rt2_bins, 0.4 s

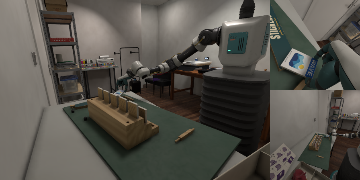R 428 -626 76, 15 -7 -99, 43 -89 13, 34, tips 15 13 124, 15 79 125, 6 45 62, -10 41 56, -22 42 51. Base. Camera 999 268 387, -59 -75 -29, -78 63 -4

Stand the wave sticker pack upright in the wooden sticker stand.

0 155 202 141 99 146 216 205 128 128 128 128 128 128 128 128 128 128 129 127 128 128 128 128 128 128
